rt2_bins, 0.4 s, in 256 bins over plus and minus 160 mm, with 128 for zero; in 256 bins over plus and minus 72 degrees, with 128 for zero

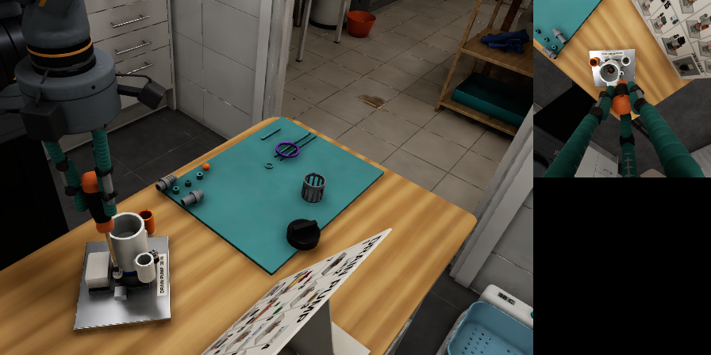R 444 14 237, 2 1 -100, 100 5 2, 31. Base. Camera 880 -180 672, -47 60 -65, 74 67 8

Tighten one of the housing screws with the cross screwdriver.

0 129 129 128 128 128 40 218 128 128 128
